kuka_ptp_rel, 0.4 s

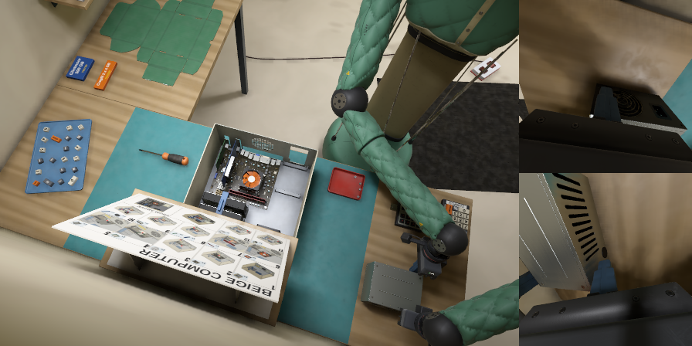R joints 43 -9 -67 70 20 -82 136, 752 349 51, 32 11 -94, -88 -32 -34, 0. L joints 72 44 -98 70 88 -69 47, 888 398 54, -9 -4 -100, 34 -94 0, 0. Torso joints 914. Base. Camera 1111 17 1138, -28 -23 -93, -61 79 -1

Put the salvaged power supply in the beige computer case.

R: PTP_REL {A1 0.30, A2 0.12, A3 0.40, A4 0.52, A5 0.18, A6 -0.60, A7 -0.22}
R: GRIP(0.9)
L: PTP_REL {A1 0.44, A2 0.38, A3 0.04, A4 1.30, A5 -0.24, A6 -0.69, A7 1.01}
L: GRIP(1.4)
